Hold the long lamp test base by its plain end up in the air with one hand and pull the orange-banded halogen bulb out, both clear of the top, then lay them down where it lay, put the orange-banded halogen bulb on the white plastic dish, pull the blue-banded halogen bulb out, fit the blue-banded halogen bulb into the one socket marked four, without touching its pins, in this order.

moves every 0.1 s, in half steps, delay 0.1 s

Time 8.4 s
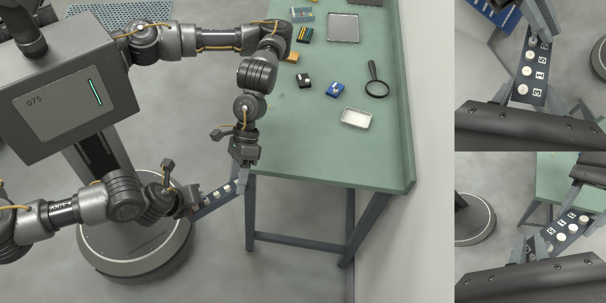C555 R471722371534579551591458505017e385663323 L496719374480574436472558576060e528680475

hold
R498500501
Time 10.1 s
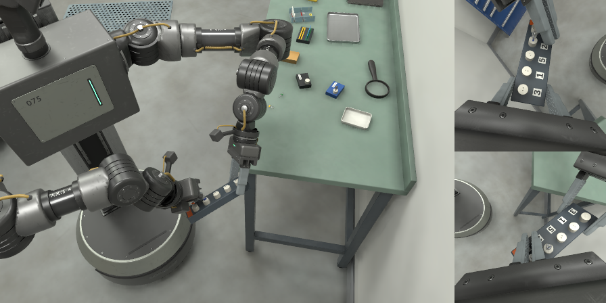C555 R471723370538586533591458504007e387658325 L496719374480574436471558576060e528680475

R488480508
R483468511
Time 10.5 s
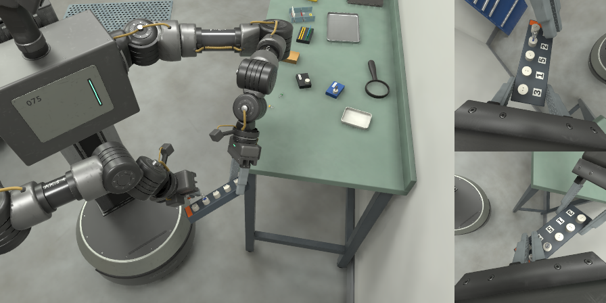C555 R469717372539587530590458504007e385654325 L496719374480574436472558577060e528680475

R477450491
R482464495504498502500
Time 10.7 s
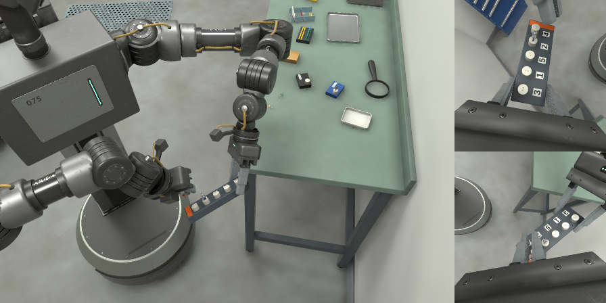C555 R467712371539587531590458504007e384652324 L496719374480574436472558577060e528680475

R489480498
R496490501
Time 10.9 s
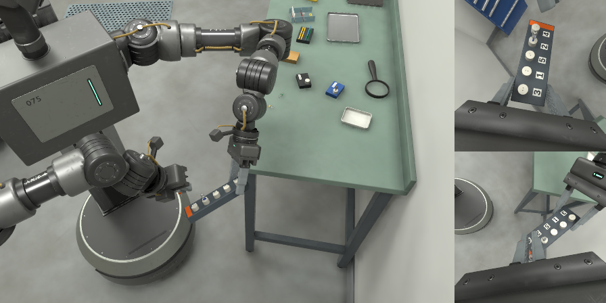C555 R465709370538587532591458504007e382649323 L496719374480574436472558577060e528680475

R498496501
hold
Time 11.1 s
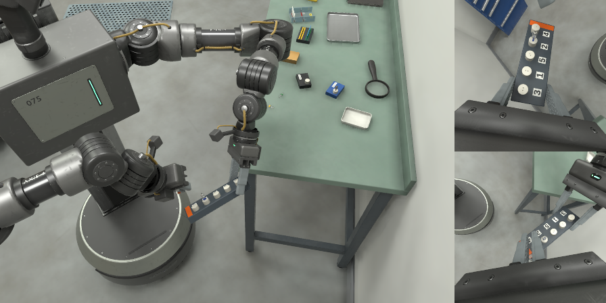C555 R465709370538587532591458504007e382649323 L496719374480574436472558577060e528680475

hold
hold
R500500500505512504500 L507500514499496503500
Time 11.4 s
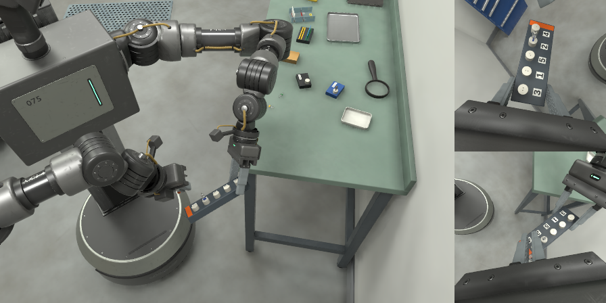C555 R465709370538587532591458504007e382649323 L496719374480574436472558577060e528680475

R500500500513526508500 L516504528500490507500
R498500501520542515500 L530506545502484511500
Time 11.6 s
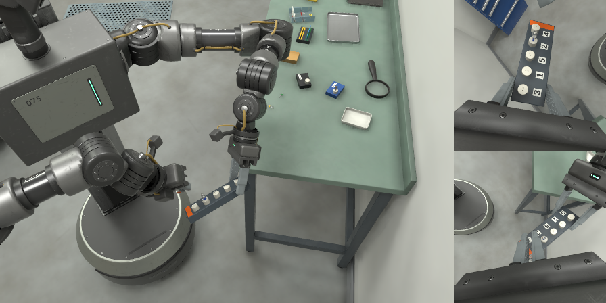C555 R465709370538587532592460499007e382650323 L497720375480575436470557576060e527680479

R498500501523556520500 L537508555503482515500
R498498501531572527500 L546512568504478517500
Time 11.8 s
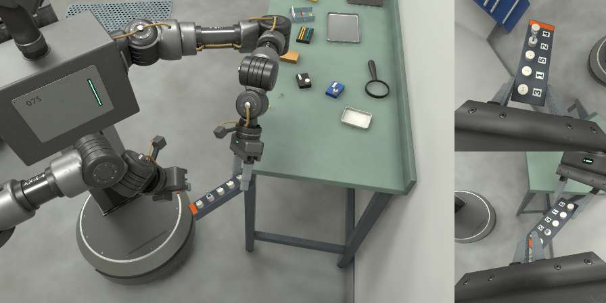C555 R465709370538586533592466481007e382651323 L500721380481575436463555575060e526679485

R498500501536584531500 L553516578505474518500
R498500501540590533500 L556516583506472520500
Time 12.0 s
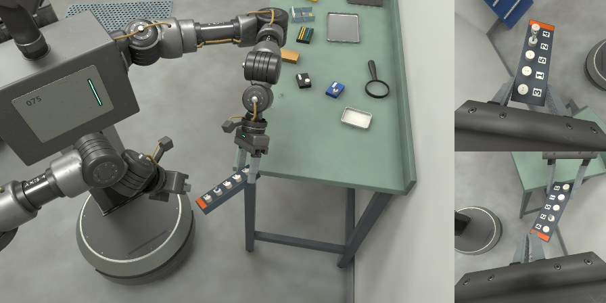C555 R465709370538587532589475461007e382652323 L504722385482575436457552573060e525678490

R500500500542592534500e502510499 L556516583506470520500
R500500500542592534500 L556516583506470520500
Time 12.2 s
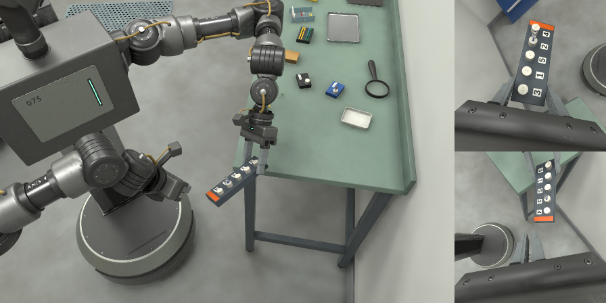C555 R465709370538587532568497427007e383655323 L511724396483575436444546569060e521675504

R499498498541592535500e501496502 L556516583506472520500
R498498501540592533500 L556516583507472517500
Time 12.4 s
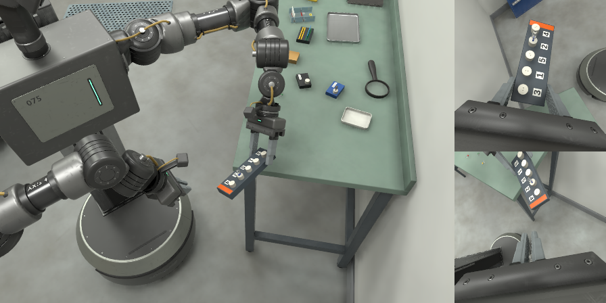C555 R465709370538586533549511413007e383655323 L515726402485576436436542565060e519673508

R498498501540592533500e497492499 L556516583507472517500
R498500501541594535500 L556518583505470518500
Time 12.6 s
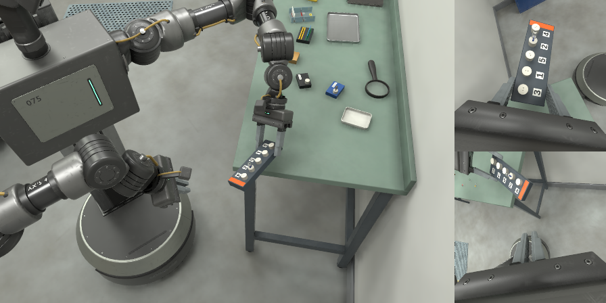C555 R465709370539586532508532406007e383655323 L523728412487577437426534557060e514668517

R497500499541592535500e500500500 L555516581505470518500
R498500501541592535500e501498502 L555516581506472520500
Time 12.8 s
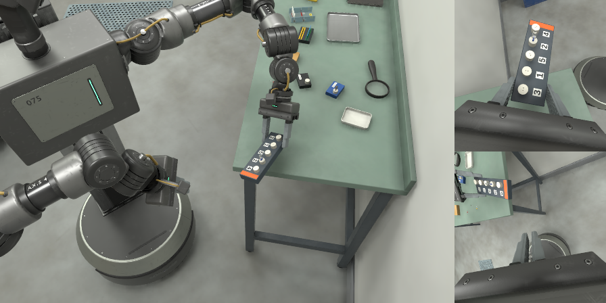C555 R465709370538586532473544414007e383656323 L529731421488577437418528550060e511665522

R499498498541592535500 L555516581506472520500
R499498498541592535500e499496498 L558516582505472518500e476488526
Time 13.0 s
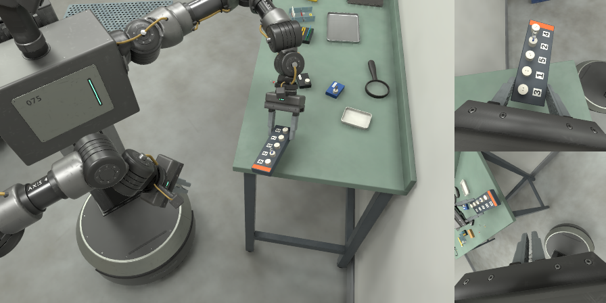C555 R465709370538587532450549428007e383655323 L533732427489578438413523544060e510663523

R498500501540592533500 L556516583507472517500
R498500501540592533500e496494498 L556516583505470518500
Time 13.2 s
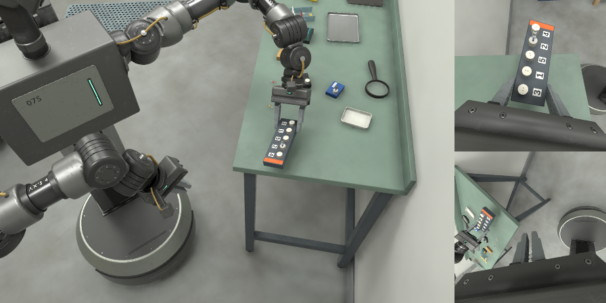C555 R465709370538587532420549464007e383655323 L540734437490579439407514534060e507662527

R498500501542592534500e500498500 L553520582505472518500
R499498498542592534500e496494498 L546528568506476515500
